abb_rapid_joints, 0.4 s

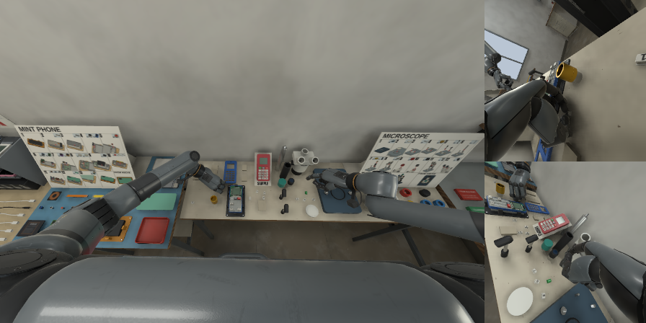R joints 17 96 -70 119 20 -6 50, 417 -327 133, -1 1 -100, 83 56 0, 0, tips 36 77 94, 30 110 121, 6 40 65, -13 37 60. L joints 25 38 -48 77 97 -63 -124, 479 124 6, 28 -31 -91, 63 77 -7, 0, tips 17 -35 107, 25 -55 108, 6 -44 73, -13 -40 65. Torso joints 774. Base. Camera 122 1 757, 56 1 -83, 2 -100 0
T_ROB_R: MoveAbsJ [16.8,95.6,-70.1,119.0,19.7,-5.6,49.9], vmax, fine, tool0;
T_ROB_R: g_MoveTo 0.0;
T_ROB_R: Set_thumb [35.5,77.3,94.3];
T_ROB_R: Set_index [29.6,110.3,120.5];
T_ROB_R: Set_middle [5.6,40.4,64.6];
T_ROB_R: Set_ring [-13.0,37.3,59.8];
T_ROB_L: MoveAbsJ [25.5,37.9,-47.8,76.9,97.0,-62.6,-123.7], vmax, fine, tool0;
T_ROB_L: g_MoveTo 0.0;
T_ROB_L: Set_thumb [17.4,-34.9,107.1];
T_ROB_L: Set_index [24.6,-54.8,108.5];
T_ROB_L: Set_middle [5.6,-44.0,73.2];
T_ROB_L: Set_ring [-13.2,-40.5,65.1];
Set_torso [774.3];
Set_base [0.0,0.0,0.0];

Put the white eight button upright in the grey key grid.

T_ROB_R: Set_thumb [35.7,78.1,94.0];
T_ROB_R: Set_index [29.5,109.8,120.2];
T_ROB_R: Set_middle [5.6,40.4,64.5];
T_ROB_R: Set_ring [-12.8,36.6,60.2];
T_ROB_L: MoveAbsJ [25.1,39.6,-47.5,80.5,96.8,-63.0,-121.6], vmax, fine, tool0;
T_ROB_L: Set_thumb [17.4,-38.2,106.0];
T_ROB_L: Set_index [24.2,-51.2,107.3];
T_ROB_L: Set_middle [5.6,-44.0,69.1];
T_ROB_L: Set_ring [-13.2,-41.0,61.1];
Set_base [0.1,0.0,0.0];
